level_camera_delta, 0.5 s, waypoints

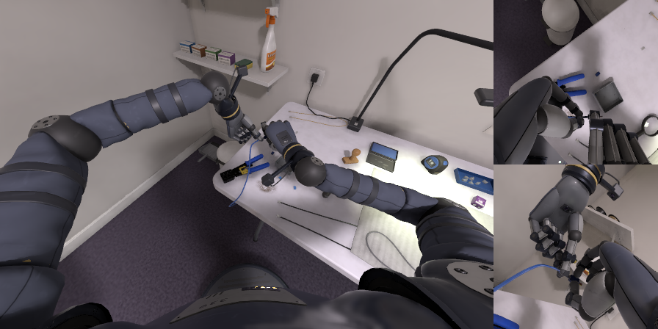R 70 386 432, -15 67 73, -41 -71 57, 1, tips 19 35 107, 19 56 108, 7 45 63, -10 43 56, -22 42 51. L 42 384 419, 77 59 -25, 37 -73 -58, 0, tips 14 -41 124, 17 -53 126, 7 -45 62, -10 -43 56, -22 -42 51. Base. Head -6 52. Camera 1320, 0 78 62, 100 0 0

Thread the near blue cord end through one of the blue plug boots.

R493501497500500500499t501506497i501493496m500500500r500500500l501500501 L500500500t503489496i501511496m500500500r500500500l500500500 B500500500
